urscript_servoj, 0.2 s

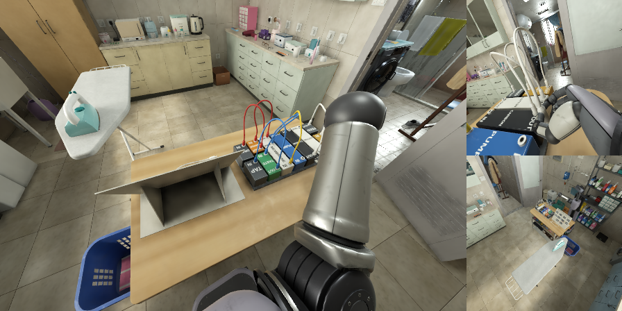R joints 134 37 -51 119 -15 70 95, 338 -568 886, 91 -16 -39, -17 -99 1, 2, tips 15 28 90, 15 48 92, 5 38 53, -8 36 47. Torso joints 713. Base. Head -28 48. Camera 120 -39 1384, 59 -31 -74, -47 -88 0
servoj([2.3368, 0.6515, -0.8988, 2.0790, -0.2598, 1.2212, 1.6497])
rq_move(248)
set_thumb([0.015, 0.028, 0.090])
set_index([0.015, 0.048, 0.092])
set_middle([0.005, 0.038, 0.053])
set_ring([-0.008, 0.036, 0.047])
set_torso([0.713])
set_base([0.000, 0.000, 0.0000])
set_head([-0.4883, 0.8364])

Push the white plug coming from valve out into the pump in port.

servoj([2.3375, 0.6028, -0.7786, 2.1017, -0.0938, 1.1796, 1.5772])
rq_move(255)
set_thumb([0.017, 0.044, 0.081])
set_index([0.019, 0.031, 0.081])
set_ring([-0.008, 0.035, 0.048])
set_base([0.000, 0.000, 0.0003])
set_head([-0.4863, 0.8364])
